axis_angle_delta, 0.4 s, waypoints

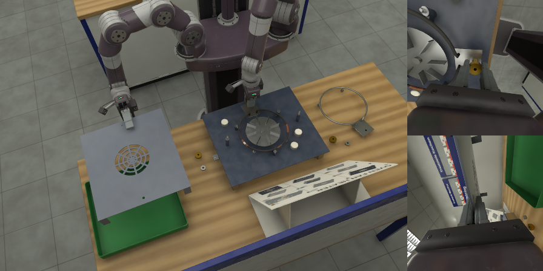R 357 -475 218, 99 12 6, 5 1 -100, 8. L 284 -2 111, 0 1 -100, -100 0 0, 27. Base. Camera 1086 -287 1277, -51 5 -86, 22 97 -7

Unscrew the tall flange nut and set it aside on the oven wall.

right position: 0.0 0.0 0.2; rotation: -0.04 -1.00 0.00 1.6; gripper: 0.0
left position: 0.0 0.0 -0.1; rotation: 0.00 0.00 1.00 36.0; gripper: 0.0
base: 0.0 0.0 0.0
